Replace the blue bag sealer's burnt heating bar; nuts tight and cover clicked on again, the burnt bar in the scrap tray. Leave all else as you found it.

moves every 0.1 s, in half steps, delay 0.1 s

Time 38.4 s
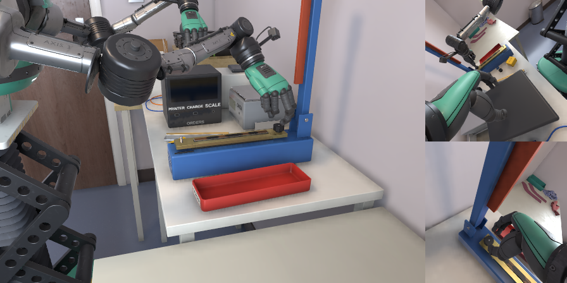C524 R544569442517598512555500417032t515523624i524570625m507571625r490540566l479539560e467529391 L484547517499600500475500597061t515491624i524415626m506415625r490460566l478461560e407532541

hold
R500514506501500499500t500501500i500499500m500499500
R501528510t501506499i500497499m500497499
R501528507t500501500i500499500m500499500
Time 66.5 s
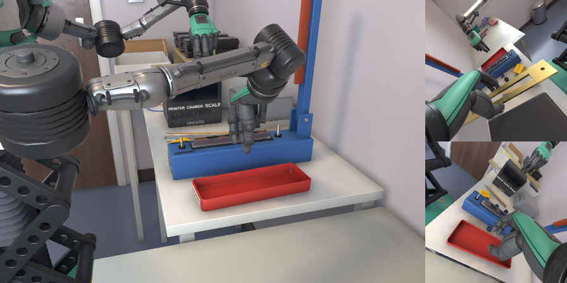C524 R517567406500600500477500597031t515524624i524570625m507570626r490540567l478539560e459526337 L491548500500600500476500597034t515476624i524428626m506427625r490458556l478458551e413534537

R485506598 L468490584
R486506591e521504549 L476492564
R489504579 L485494544t504470489r499499500
R492502559 L490496521
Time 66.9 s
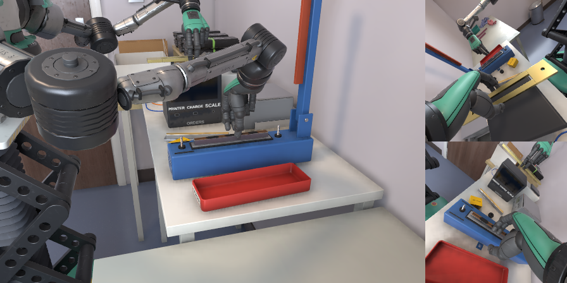C524 R515569424500600500477500597031t515524624i524570625m507570626r490540567l478539560e463527346 L485546516500600499476500597034t515477624i524428626m506427625r490458556l478458551e408532541

R493504541
R497500520
L501496499
hold
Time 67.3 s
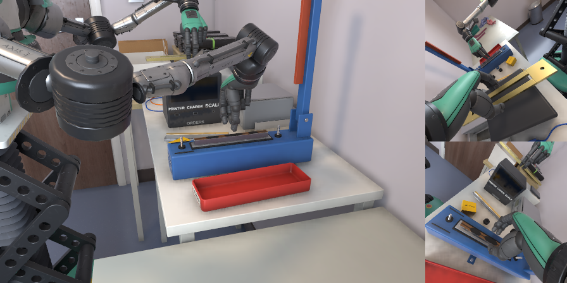C524 R514569434500600500477500597031t515524624i524570625m507570626r490540567l478539560e465528352 L484546518499600500476500597034t516476624i524428626m506427625r490457556l478458551e407532541

hold
hold
hold
R500512500t500504500i500495500m500494499
R501524501
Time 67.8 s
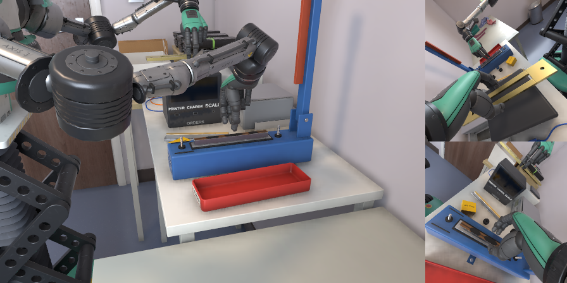C524 R514569434500600501477500597031t515524624i524570625m507570626r490540567l478539560e465528352 L484546518499600500476500597034t516476624i524428626m506427625r489457556l478458551e407532541

R501530501t500504500m500494500
R501528501t500504500i500495500m500495500
R501526501i500495500m500496500
R500522500t500503500i500495500m500495500
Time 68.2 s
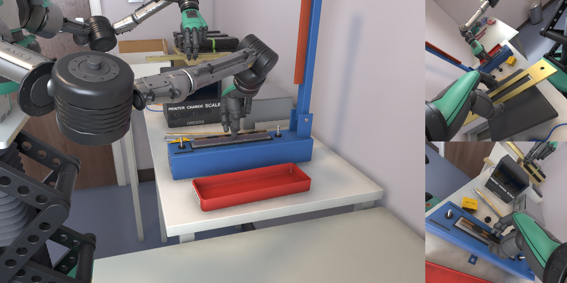C524 R515576434500600500477500597019t515529624i524563625m507562625r490540567l478539560e465531353 L484546518499600500476500597034t516476624i524428626m506427625r489457556l478458551e407532541

R500512500t500503500i500495500m499500500
Rt500504500i500499500m500501500
Rt500504500i500501500
Rt500504500
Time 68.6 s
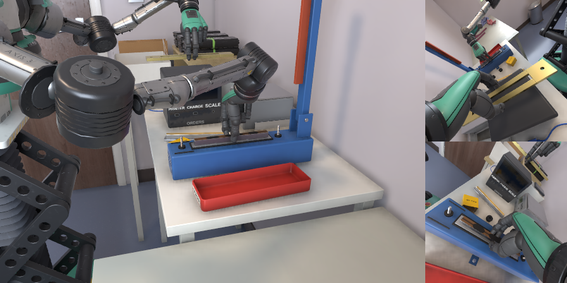C524 R515578435500600501476500597014t515532624i524560626m506561625r490540567l478539560e464531354 L484546519499600500476500597034t516476624i524428626m506427625r489457556l478458551e407532541

Rt500504500
Rt500501499i500497499m500498499r500500499l501500499
Rt500506498i499494498m500496498r500500498l501500498
Rt501511496i499492497m499493497r500500497l501500497
Rt501513496i498491498r500500497
Rr500500497l501500497
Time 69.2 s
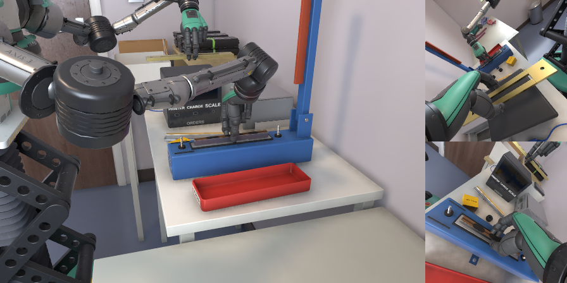C524 R515578435500600501477500597010t515535624i524561625m506561624r490540565l479539558e464531353 L484546518499600500476500597034t516476624i524428626m506427625r489457556l478458551e407532541

Ri499493498r500500497
Rr500500497l500500498
Rr500500497l500500498
hold
R500488497r500500497l500501498
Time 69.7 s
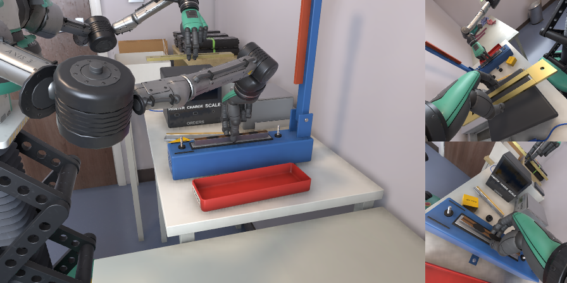C524 R515578435500600501477499597009t515536624i524560625m506560624r491540560l479539555e464531354 L484546518499600500476500597034t516476624i524428626m506427625r489457556l478458551e407532541

R500470494
R507460476501498499500
R515470450r499501499l500501498
R524488425500496500500e494486466
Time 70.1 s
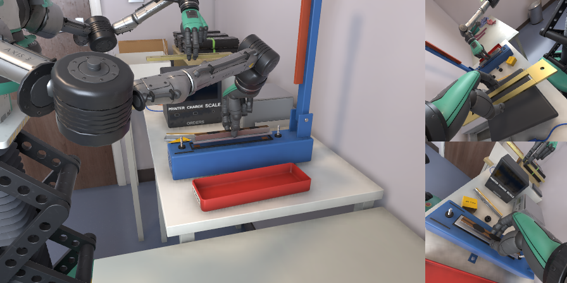C524 R516573431501600501476499597009t515536624i524560625m506561624r491540558l479540553e464529350 L484546519499600500476500597034t516476624i524428626m506427625r489457556l478458551e407532541

R528506409e491488466 L499498499
R529524411499496501500r500502499l500501499e489498472
R525542421500494500500e490506484
R518550436
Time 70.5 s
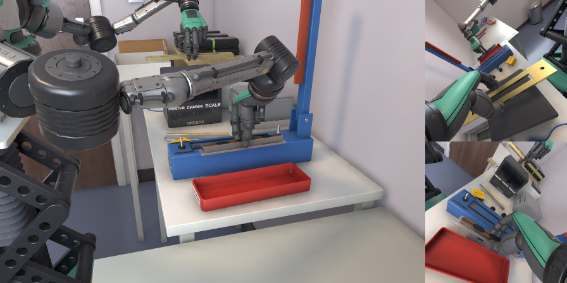C524 R521574415501600501474499596009t515536624i524560625m506561624r490541557l478541551e462528345 L484546518500600500476500597034t516476624i524428626m506427625r489457556l478458551e407532541

R514536455500498500500
R508524472
hold
hold
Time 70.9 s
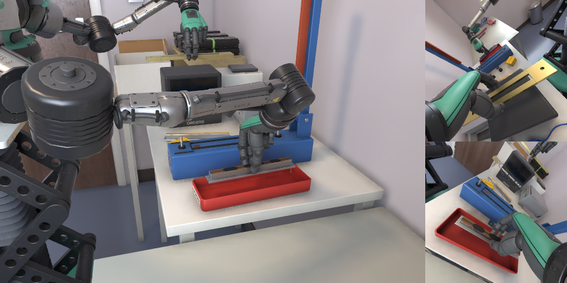C524 R524583404500600501472499596009t515536624i524560625m506561624r490542556l478542551e461530344 L484546518499600500476500597034t516476624i524428626m506427625r489457556l478458551e407532541

R499498501
hold
R500506500
R500520503497500500500
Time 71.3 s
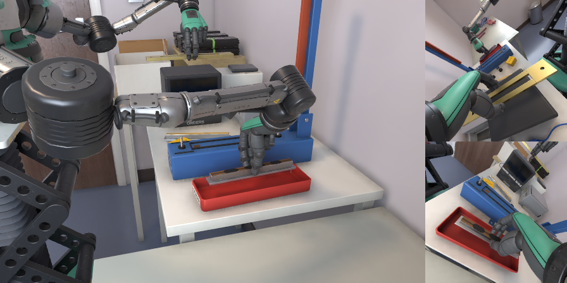C524 R524583404500600501472499596009t515536624i524560625m506561624r490542556l478542551e461530344 L484546518499600500476500597034t516476624i524428626m506427625r489457556l478458551e407532541

R499530504496502501500
R499532501
R499530499
R499528499
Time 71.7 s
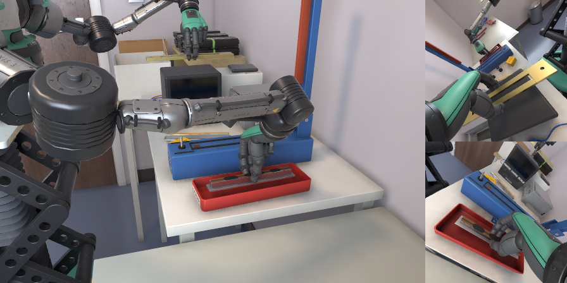C524 R524590404499600499473501596009t515536624i524560625m506561624r490542556l478542551e461533346 L484546518499600500476500597034t516476624i524428626m506427625r489457556l478458551e407532541

R499518501
R499508501
hold
hold
